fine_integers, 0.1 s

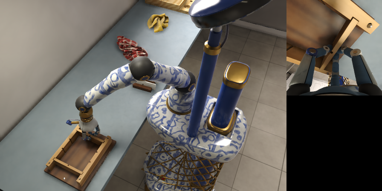R 400 366 59, 0 5 -100, -1 -100 -5, 6, tips 0 -13 146, 6 8 143, -4 8 143. Base. Camera -184 900 1232, 30 -58 -76, -89 -46 -1
40036,36648,5900,-30927,163,-24,574,0,-1306,14643,623,818,14305,-425,824,14326,0,0,0

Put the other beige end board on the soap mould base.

40011,36661,5663,-30924,155,-36,2180,0,1396,12891,-1635,-986,12269,1960,-1083,12032,2,8,1
